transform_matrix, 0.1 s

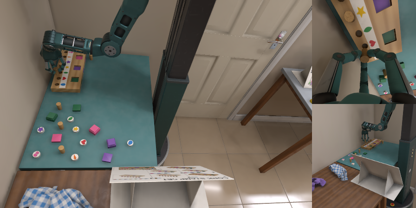R 504 -78 98, 0 0 -100, -63 78 0, 17, tips 0 -15 152, 16 9 152, -15 8 152. Base. Camera 129 788 919, -16 -62 -77, -99 5 16
matrix: -0.778 -0.629 -0.001 0.504 -0.629 0.778 -0.003 -0.078 0.003 -0.002 -1.000 0.098; gripper: 0.017; thumb: 0.000 -0.015 0.152; index: 0.016 0.009 0.152; middle: -0.015 0.008 0.152
base: 0.000 0.000 0.000

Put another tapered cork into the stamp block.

matrix: -0.778 -0.628 0.002 0.504 -0.628 0.778 -0.002 -0.078 0.000 -0.003 -1.000 0.096; gripper: 0.002; thumb: 0.000 -0.010 0.149; index: 0.009 0.005 0.148; middle: -0.007 0.005 0.148
base: 0.000 0.000 0.001
